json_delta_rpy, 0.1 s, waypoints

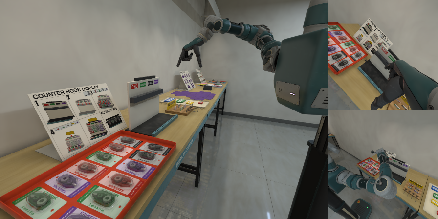R 427 -300 385, 0 0 -100, 100 0 0, 72, tips 15 -12 123, 15 106 124, 6 44 74, -10 40 66, -21 39 60. Base. Camera 400 585 400, 16 -94 -28, -98 -18 2

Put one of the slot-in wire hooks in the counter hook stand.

{"arm": {"position": {"x": 39.5, "y": -13.4, "z": -38.0}, "rotation": {"roll": 7.3, "pitch": -8.5, "yaw": -12.9}, "grip": 0.51, "thumb": {"thumb_x": 0.1, "thumb_y": 16.9, "thumb_z": 1.5}, "index": {"index_x": 0.0, "index_y": -17.0, "index_z": 1.6}, "middle": {"middle_x": 0.0, "middle_y": 0.0, "middle_z": -0.1}, "ring": {"ring_x": 0.0, "ring_y": 0.1, "ring_z": -0.1}, "little": {"little_x": 0.5, "little_y": -0.1, "little_z": 0.1}}, "base": {"forward": 0.1, "left": 0.0, "turn_left": 0.0}}
